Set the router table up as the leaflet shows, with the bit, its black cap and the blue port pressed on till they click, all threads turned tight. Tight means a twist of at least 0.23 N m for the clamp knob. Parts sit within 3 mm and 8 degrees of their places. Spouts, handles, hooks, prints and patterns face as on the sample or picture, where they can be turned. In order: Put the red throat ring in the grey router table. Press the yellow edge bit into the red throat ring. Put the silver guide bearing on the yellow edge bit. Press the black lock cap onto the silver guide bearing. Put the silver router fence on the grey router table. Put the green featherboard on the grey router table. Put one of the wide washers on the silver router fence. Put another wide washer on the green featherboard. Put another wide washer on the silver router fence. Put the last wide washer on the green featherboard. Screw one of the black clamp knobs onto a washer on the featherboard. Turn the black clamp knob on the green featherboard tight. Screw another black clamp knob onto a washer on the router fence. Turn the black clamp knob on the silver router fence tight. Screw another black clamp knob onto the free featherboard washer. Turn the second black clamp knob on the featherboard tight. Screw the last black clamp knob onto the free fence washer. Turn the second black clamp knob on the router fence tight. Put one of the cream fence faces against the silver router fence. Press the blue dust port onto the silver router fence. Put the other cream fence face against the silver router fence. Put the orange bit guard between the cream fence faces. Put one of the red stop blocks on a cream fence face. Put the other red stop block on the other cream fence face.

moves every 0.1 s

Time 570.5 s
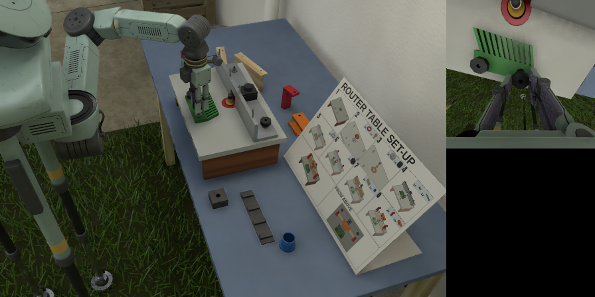C545 R481713514500600500555500416031e397667544

R500504499
R499505499
R499505500
R500505501
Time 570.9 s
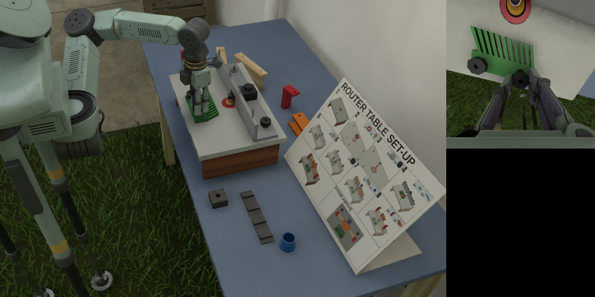C545 R481715514500600500555500416031e397668544

R500505500
R500505500
R500504500
R500500500
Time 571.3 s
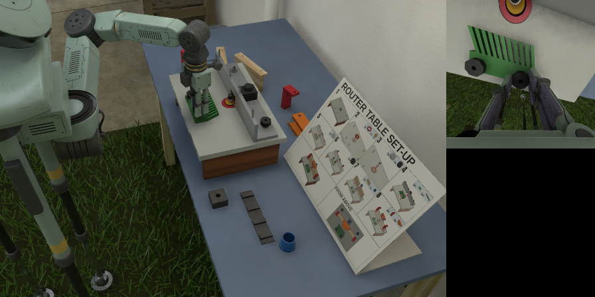C545 R481716514500600500555500416031e397668544

hold
hold
hold
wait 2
R500500500500507500505
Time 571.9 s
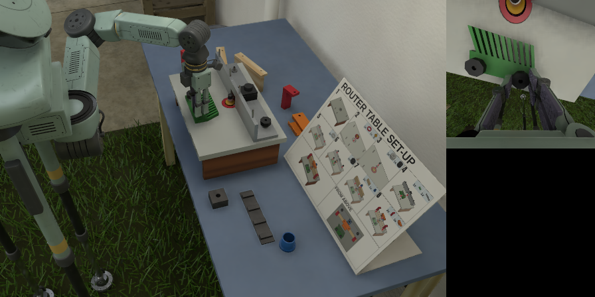C545 R481716514500600500554500416031e397668544

R500501500500517500500
R500501500500532500500
R500501500500545500500e503509503
R500501500500551500500e502506502
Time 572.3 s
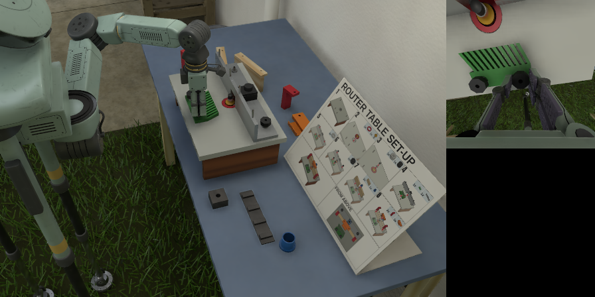C545 R481716514500600500505500400031e398672546

R500501500500551500500e500500500
R500501500500552500500e501501500
R500501500500552500500e499500500
R500501500500551500500e501501500
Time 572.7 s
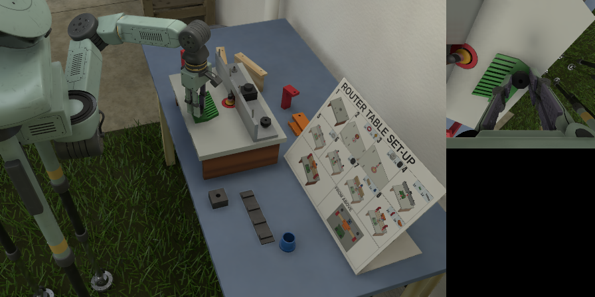C545 R481716514500600500442500418031e398673546

R500501500500551500500e501498499
R500501500500552500500e500500500
R500501500500553500500e501505502
R500501500500552500500e500502501
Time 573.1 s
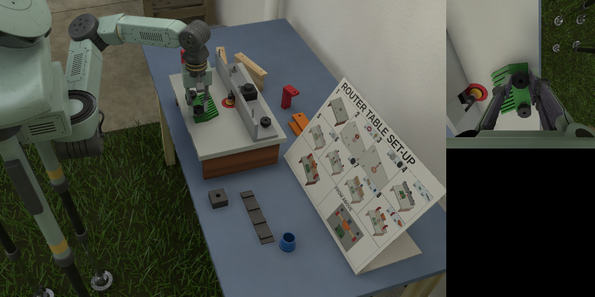C545 R481716514500600500401500490031e398673546

R500501500500551500500e501501500
R500501500500552500500e499498499
R500501500500551500500e500501500
R500501500500551500500e499500500
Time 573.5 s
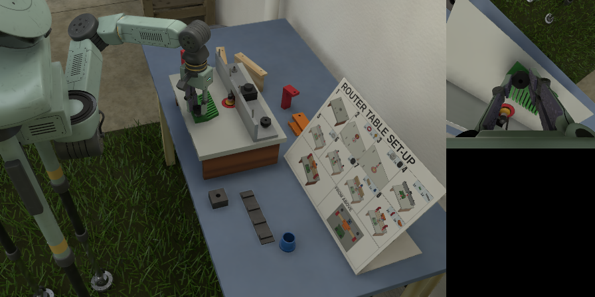C545 R481716514500600500421500561031e398673546

R500501500500551500500e500502501
R500501500500551500500e498499500
R500501500500552500500
R500501500500551500500e504517505
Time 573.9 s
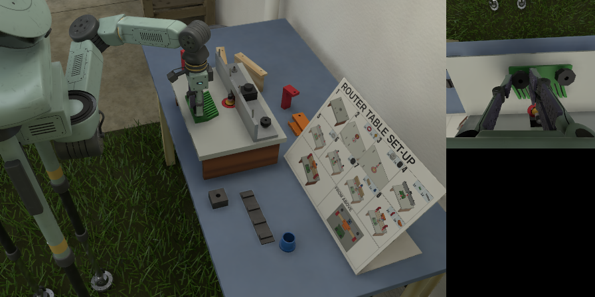C545 R481716514500600500474500597031e399674546

R500501500500549500500
R500501500500537500500
R500501500500522500510
R499501500500509500500
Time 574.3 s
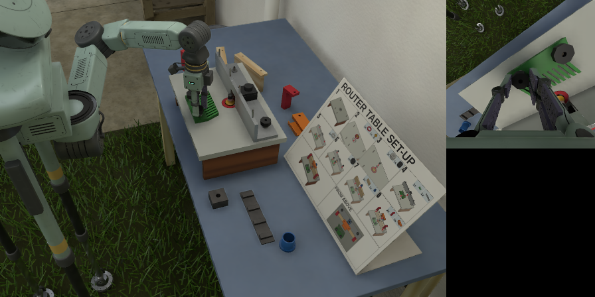C545 R481716514500600500530500596035e401680548

R499501500500503500500
hold
R500500500500496500500
R500499500500477500500
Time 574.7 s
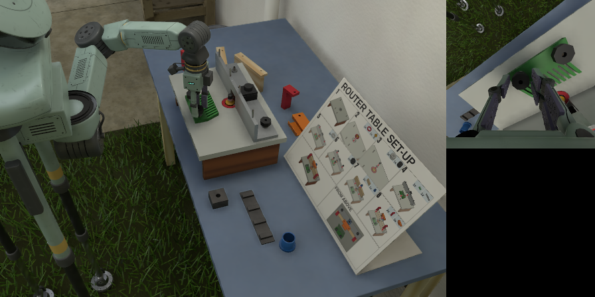C545 R481717514500600500529500596041e401681548

R500499500500456500500e492479495
R500500500500446500500
R500500500500443499500
R500500500500444499500
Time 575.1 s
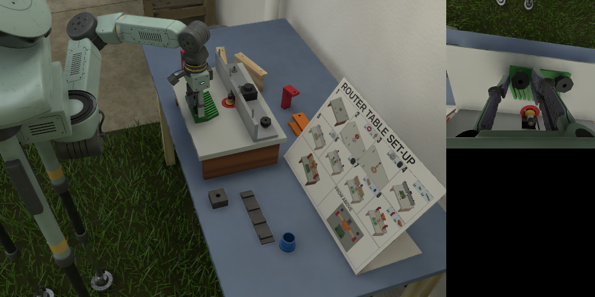C545 R481716514500600500450500586041e398672546

R500500500500444500500e492473490
R500500500500443500500e495482493
R500499501500443500500e497491496
R500500500499445500500e500501500
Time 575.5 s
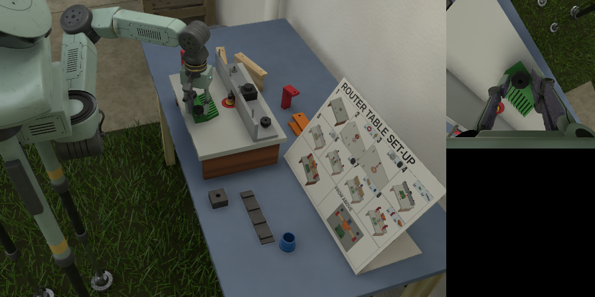C545 R481716514500600501405500530041e396664543

R500500500500444500500e499501501
R500500500500443500500e500502501
R500500500500443500500e501502501
R500500500500444500500e500499500
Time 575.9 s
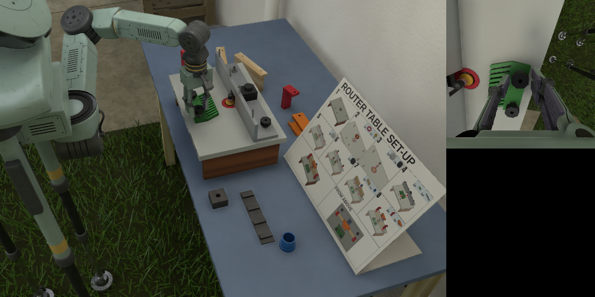C545 R481716514500600500414500450041e396665543

R500499500500445500500e500498499
R500500500500444500500e499496498
R500500500500442500500e500501500
R500500500500443500500e500500500
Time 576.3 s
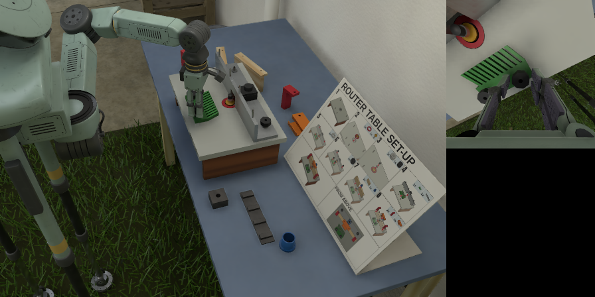C545 R481716514500600500478500403041e396664543

R500500500500444500500e499502501
R500500500500444500500e500502501
R500500500500443500500e499500500
R500500500500445500500e501501500
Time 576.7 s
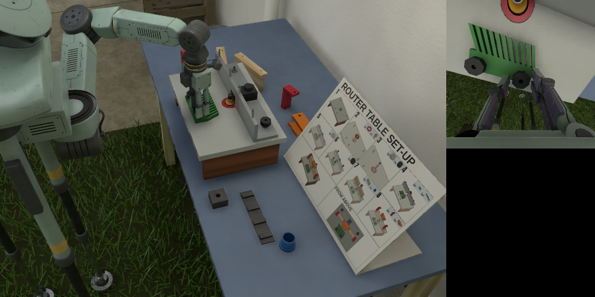C545 R481716514500600499565500424041e395664543

R500500500500444500500e500500500
R500500500500443500500e501501500
R500499500500443500500e501502501
R500500500500442500500e499500500
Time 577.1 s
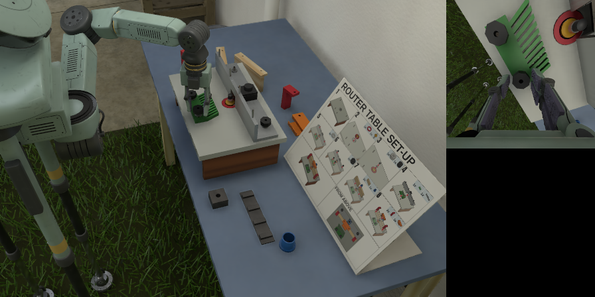C545 R481716514500600500600500497041e395665543

R500500500500446500500e501503501
R500500500500461500500e501503501
R500500500500477500500
R500500500500490500500
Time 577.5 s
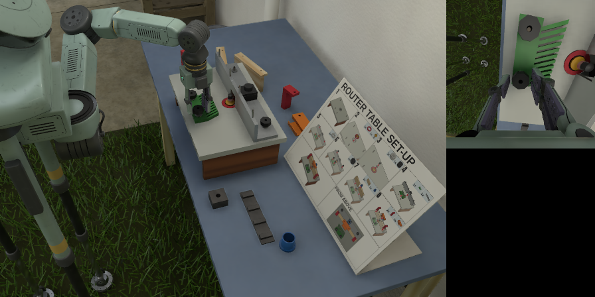C545 R481716514500600500589500545041e395665543

hold
hold
R500500500500501500486
hold
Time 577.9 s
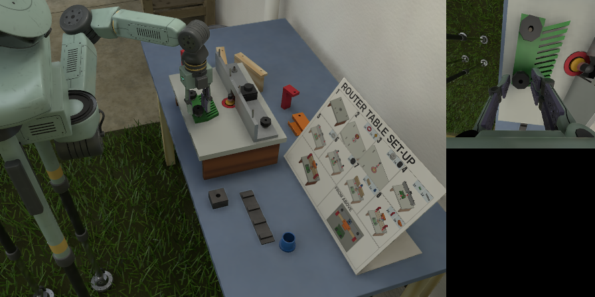C545 R481716514500600500589500546038e395664543

hold
hold
hold
hold
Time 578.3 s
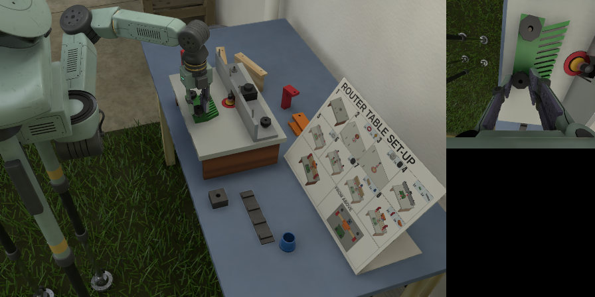C545 R481716514501600500589500545032e395664543

R500500500500503500494
R500500500500523500500
R500500500500544501500
R500500500500554501500e510526510
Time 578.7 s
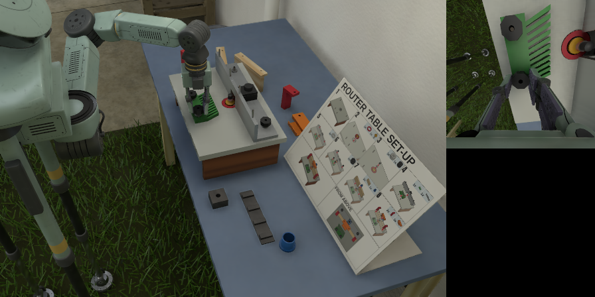C545 R481716514500600500600500504031e397668544

R499500500500556500500e506518506
R499500500500556500500e503507502
R499500500500556501500e500497499
R499500500500556501500e501502501
